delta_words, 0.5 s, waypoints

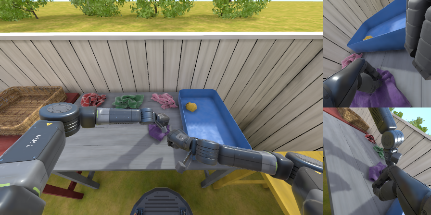R 46 526 257, -16 97 19, -62 -24 75, 0, tips 14 40 123, 22 48 125, 5 49 124, -13 51 122, -28 53 109. L 15 587 399, 2 100 3, -71 3 -71, 0, tips 15 -36 125, 22 -51 126, 2 -50 126, -13 -47 121, -27 -49 109. Base. Head 0 43. Camera 1387, 0 71 70, 100 0 0

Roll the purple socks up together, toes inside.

R away 1t500503499i500501500m500500500r500499500l500500500 L left 17 up 39 near 3 tipnear 5 cw 1 tipleft 4t505462481i497522490m503511494r500500500l499499500 B500500500
